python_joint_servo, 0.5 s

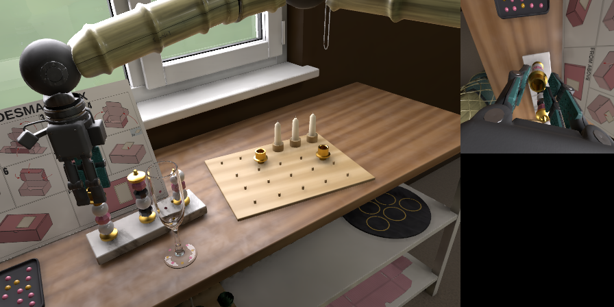R joints 98 5 77 77 101 79 -158, 782 203 911, 0 0 -100, 75 -66 0, 37. Torso joints 613. Camera 207 423 1286, 59 -62 -51, -75 -65 -8
arm.servo_j([1.706, 0.086, 1.339, 1.345, 1.754, 1.387, -2.763])
arm.gripper.move(0.037)
torso.move(0.613)

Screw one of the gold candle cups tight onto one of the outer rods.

arm.servo_j([1.706, 0.085, 1.339, 1.345, 1.755, 1.386, -2.761])
arm.gripper.move(0.011)
